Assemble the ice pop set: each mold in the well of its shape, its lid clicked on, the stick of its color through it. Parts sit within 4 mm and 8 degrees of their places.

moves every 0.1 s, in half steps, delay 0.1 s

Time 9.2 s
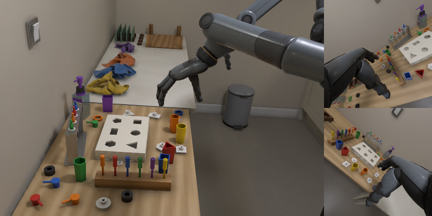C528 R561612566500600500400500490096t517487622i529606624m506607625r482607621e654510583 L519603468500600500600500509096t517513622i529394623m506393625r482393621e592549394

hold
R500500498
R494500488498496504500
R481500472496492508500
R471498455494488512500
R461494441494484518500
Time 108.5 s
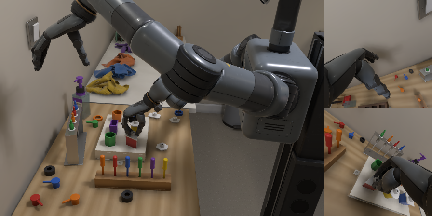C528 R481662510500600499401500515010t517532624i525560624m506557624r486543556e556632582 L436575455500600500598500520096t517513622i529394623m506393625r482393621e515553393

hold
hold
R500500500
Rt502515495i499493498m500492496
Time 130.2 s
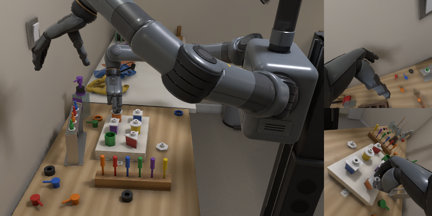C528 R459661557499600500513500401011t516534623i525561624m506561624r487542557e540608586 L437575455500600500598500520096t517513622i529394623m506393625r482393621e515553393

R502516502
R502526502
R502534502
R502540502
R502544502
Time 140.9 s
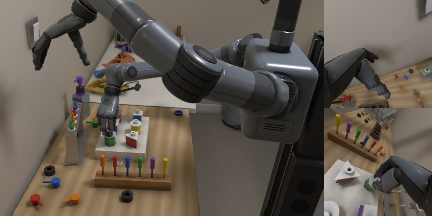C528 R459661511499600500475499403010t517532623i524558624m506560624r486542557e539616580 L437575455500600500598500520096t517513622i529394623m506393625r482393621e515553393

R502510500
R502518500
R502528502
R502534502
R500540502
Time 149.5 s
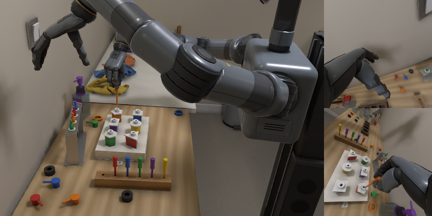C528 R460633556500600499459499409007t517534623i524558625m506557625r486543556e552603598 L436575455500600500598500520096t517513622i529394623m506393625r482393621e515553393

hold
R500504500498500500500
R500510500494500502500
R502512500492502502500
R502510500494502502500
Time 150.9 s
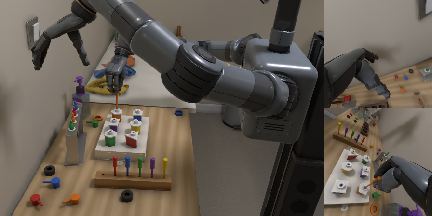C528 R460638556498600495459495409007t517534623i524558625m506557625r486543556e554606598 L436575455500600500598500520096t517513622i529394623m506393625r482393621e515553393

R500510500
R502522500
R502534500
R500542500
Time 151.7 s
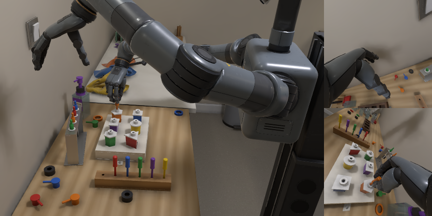C528 R460651556498600495459495409007t517534623i524558625m506557625r486543556e555611596 L436575455500600500598500520096t517513622i529394623m506393625r482393621e515553393

R502520500
R502512500
R500506500
hold
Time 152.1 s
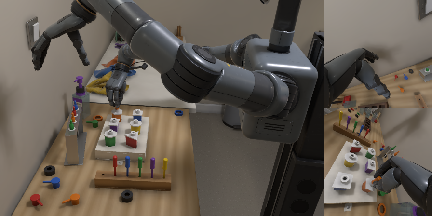C528 R460655556498600495458495409007t517534623i524558625m506557625r486543556e555613596 L437575455500600500598500520096t517513622i529394623m506393625r482393621e515553393

hold
Rt501511497i500494497m500494497
Rt501508498i500495498m500495498
Rt500503500i500499500m500499500
Rt500499500i500501501m500501500
Rt500499500i500501500m500502500
Rt500498500i500502500m500502500
Rt500498500i500503500m500503500
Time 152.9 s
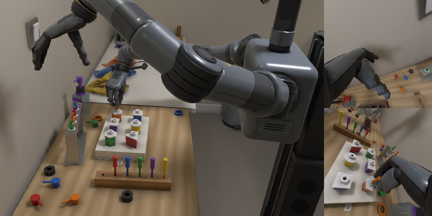C528 R460655556498600495458495409010t517532624i525559625m506559625r486543556e555613596 L437575455500600500598500520096t517513622i529394623m506393625r482393621e515553393

Rt500494500i501508500m500507500r500499502
Rt500492500i501509500m500510500r500499505
Rt500494500r500499505
Rm500504500r500499505
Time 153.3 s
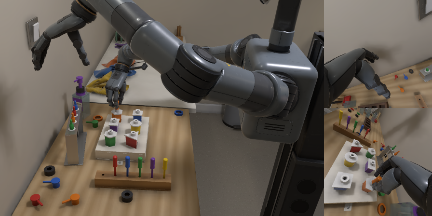C528 R460655556498600495458495409025t517526624i525568625m506567625r487542560e555613596 L436575455500600500598500520096t517513622i529394623m506393625r482393621e515553393

Rr500499505
Rr500499505
R500496500
R500480500
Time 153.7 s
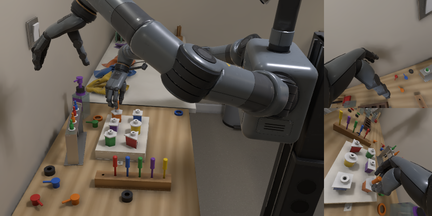C528 R460655556498600495458495409029t517524624i526570625m506570625r487540566e555613596 L436575455500600500598500520096t517513622i529394623m506393625r482393621e515553393

R500460498
R502442490e494474508
R504438476
R505456446
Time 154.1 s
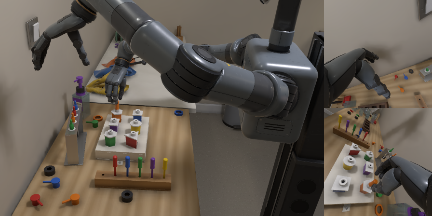C528 R460646554498600495458495409029t517524624i526570625m506570625r487540567e554608597 L436575455500600500598500520096t517513622i529394623m506393625r482393621e515553393

R508482418502500498500
R510498400
R510504394
R510508396
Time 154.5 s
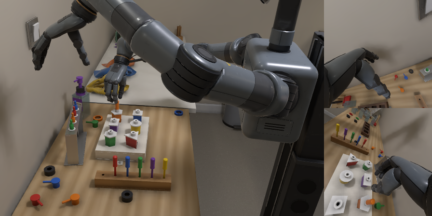C528 R462642539499600496458496409029t517524624i526570625m506570625r487540567e552609595 L436575455500600500598500520096t517513622i529394623m506393625r482393621e515553393

R510508398
R512506396502498500500
R512506396
R510506394
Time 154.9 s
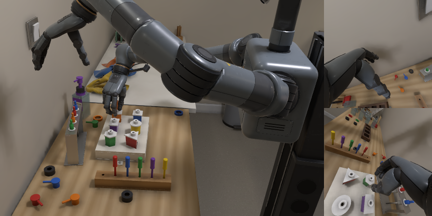C528 R464644514499600497459497409029t517524624i526570625m506570625r487540567e543614586 L437575455500600500598500520096t517513622i529394623m506393625r482393621e515553393

R510506396
R510506396500500500500e463506455
R512508398
R510508398502500500500
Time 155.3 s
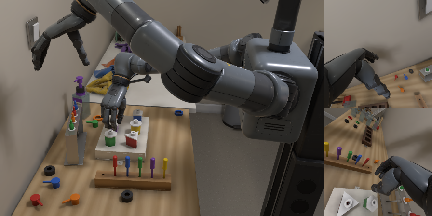C528 R466645494500600498459498409029t517524624i526570625m506570625r487540567e537615579 L436575455500600500598500520096t517513622i529394623m506393625r482393621e515553393

R510510400
R510514408
R509518424
R505522452
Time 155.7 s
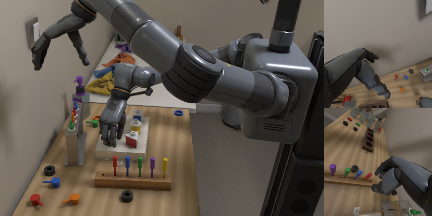C528 R469648470500600499459499409029t517524624i526570625m506570625r487540567e529617563 L436575455500600500598500520096t517513622i529394623m506393625r482393621e515553393

R504524480500500500500
R502518496
hold
hold
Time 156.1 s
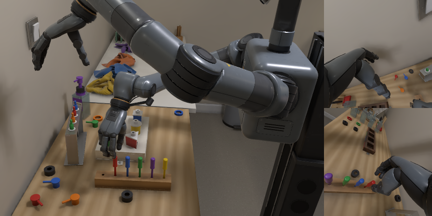C528 R469652466500600499459500409029t517524624i526570625m506570625r487540567e529618561 L436575455500600500598500520096t517513622i529394623m506393625r482393621e515553393

hold
R500510500t500503500i500496500m500497500
R500520500502500502500t500505500i499494500m500495500
R500530500t500505500i499494500m500495500
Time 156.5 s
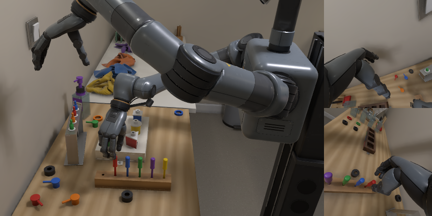C528 R469654466500600500459500409024t517526624i525567625m506567625r487540567e530619561 L436575455500600500598500520096t517513622i529394623m506393625r482393621e515553393

R500532500t500504500i499493500m500495500
R500530500t500504500i499493500m500495500
R502522500t500504500i499493500m500495500
R502512500t500504500i499493499m500494500
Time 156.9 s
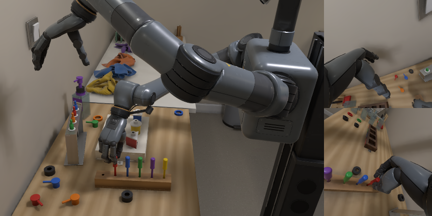C528 R469660466500600500459500409012t517531624i524558625m506561625r487540567e531621560 L436575455500600500598500520096t517513622i529394623m506393625r482393621e515553393

Rt500505500i499493499m500494500
Rt500502499i500497499m500499499
Rt501508498i500497499m500498498r500500499
Rt502513496i500495498m500496497r500500497
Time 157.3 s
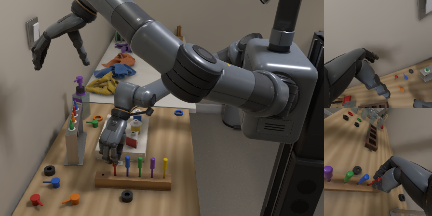C528 R469661466500600500459500409008t517532624i524555625m506559625r487540566e531622560 L437575455500600500598500520096t517513622i529394623m506393625r482393621e515553393

Rt502514495m500494497
Rt501514495i499493497m500493497r500500497
Rt501513496r500500497
R500496500r500500497
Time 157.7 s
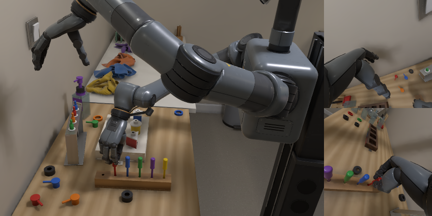C528 R469661466500600500459500409006t517534623i524554625m506559624r487541562e531622560 L436575455500600500598500520096t517513622i529394623m506393625r482393621e515553393

R500478500r500500497
R500454502
R502434506r500501497
R504422516
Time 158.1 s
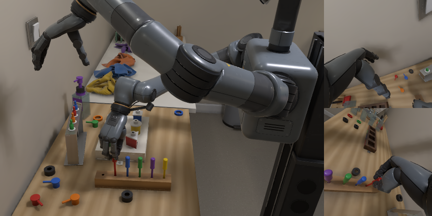C528 R469654466499600500459500409006t516534623i524554624m506559624r487541560e530620561 L436575455500600500598500520096t517513622i529394623m506393625r482393621e515553393

R511430544
R519446576r500501499
R526458596
R528464602
